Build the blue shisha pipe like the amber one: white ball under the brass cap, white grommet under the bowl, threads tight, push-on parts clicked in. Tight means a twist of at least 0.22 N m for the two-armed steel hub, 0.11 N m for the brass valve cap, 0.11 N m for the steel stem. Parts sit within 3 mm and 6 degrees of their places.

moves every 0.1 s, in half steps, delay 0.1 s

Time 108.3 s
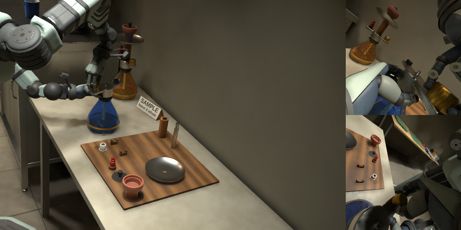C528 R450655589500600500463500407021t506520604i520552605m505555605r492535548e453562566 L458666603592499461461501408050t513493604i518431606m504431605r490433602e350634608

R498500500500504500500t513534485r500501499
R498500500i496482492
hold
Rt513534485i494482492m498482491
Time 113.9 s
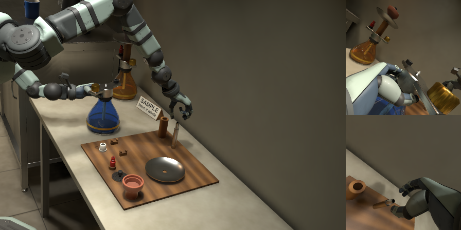C528 R531667576500600500596500529035t513515604i520563606m505563605r492534555e468563552 L459666603592499461461501408050t513494604i518431606m504431605r490433602e350634608

hold
hold
hold
R498504500
R498512500
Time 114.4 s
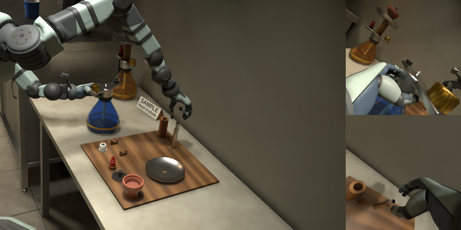C528 R531667576500600500596500529035t513515604i520563606m505563605r492534555e468563552 L459666603592499461461501408050t513494604i518431606m504431605r490433602e350634608

R500522500
R500530500
R500536500
R500538500t500501501i500497500m500498500
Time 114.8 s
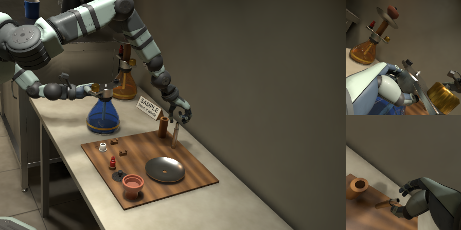C528 R532673576499600500596500529035t513515604i520563606m505563605r492534555e469567553 L459666603592499461461501408050t513494604i518431606m504431605r490433602e350634608

R498538500t500505501i500493500m500495500
R498534500t500505500m500495500
R498526500t500506500i500493500m500495500
R498516500t500506500i500493500m500495500
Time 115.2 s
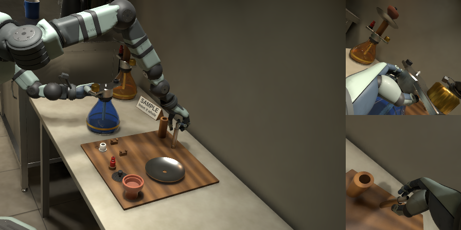C528 R532681577499600500596501529026t513519605i520557606m505559605r492534555e471573554 L459666603592499461461501408050t513494604i518431606m504431605r490433602e350634608

R498506500t500505500i500493500m500495500
Rt500505500i500493500m500495500
Rt500506500i500493500m500495500
Rt500506500i500492500m500495500
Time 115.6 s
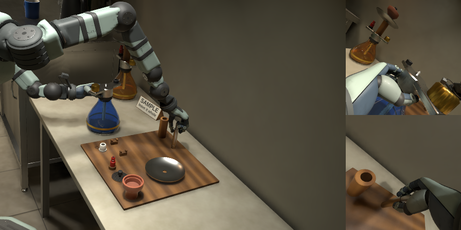C528 R532682577499600500596500529014t513525605i520550606m505553606r492534555e472575555 L459666603592499461461501408050t513494604i518431606m504431605r490433602e350634608

Rt500501500i500498499
Rt501510497i499494498m500496498
Rt502519493i498491496m500493496r500500498
Rt503525490i497488495m500491495
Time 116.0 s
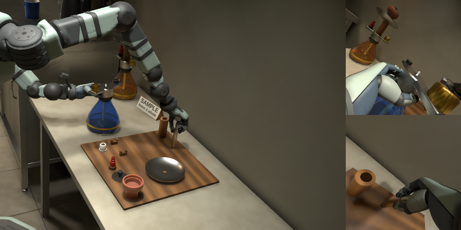C528 R532682576499600500596500529010t513526605i521547606m505551606r492534555e472575555 L459666603592499461461501408050t513494604i518431606m504431605r490433602e350634608

Rm499490495r500500497
Ri497488495m499488494
Rr500500498
R498492500r500500498 Lt502463491r499505499
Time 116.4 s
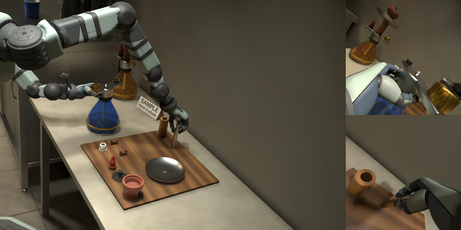C528 R532683577499600500596500529008t513528604i521546606m505552605r492534552e472575555 L459666603592499461461501408050t513494604i518431606m504431605r490433602e350634608

R498484500
R496470499500498498500t502519493i496491496m500489495r500500498
R490458501500492498500t502515495i497492497m500490496r500500498
R479446507500480500500t502517494i497492497
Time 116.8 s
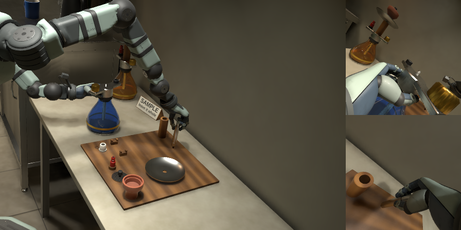C528 R531678576500600500595500530007t513528605i521545606m505552605r492534550e471572554 L459666603592499461461501408050t514494604i518431606m504431605r490433602e350634608

R470438510500466502500t502519493i497490496m500489495r500501498
R458440513498448500500t503521492m499488494
R450446516500434500500t503522491i497489495m499487494
R445448519500426500500r500501499
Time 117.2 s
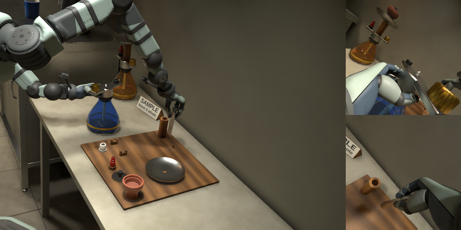C528 R524666579500600500582500558008t513528605i520545606m505552606r492535548e468561550 L459666603592499461461501408050t514494605i518431606m504431605r490433602e350634608

R445452519500422502500
R443454519500420502500
R443456519500422500500
R443456519500422500500
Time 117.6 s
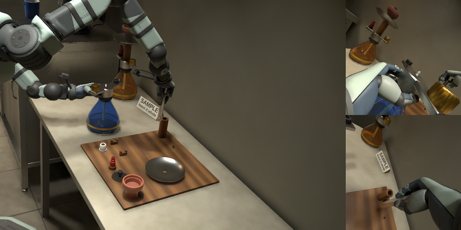C528 R512656583500600500537500593007t513528604i521544605m504552606r492536547e467554544 L459666603592499461461501408050t514494604i518431606m504431605r490433602e350634608

R441458521500420500500
R441460521500422502500
R441460521500422502500
R439458521500422500500
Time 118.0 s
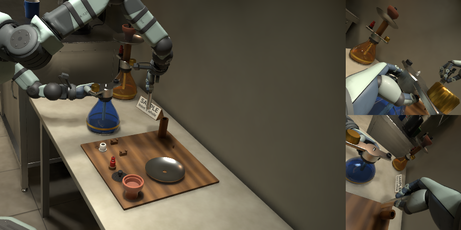C528 R500647587500600500478500598006t513529604i521544605m504552606r492536547e466552543 L459666603592499461461501408050t514494605i518431606m504431605r490433602e350634608

R439460521500424500500
R439460521500422500500
R439464521498424500500
R439464521498424500500
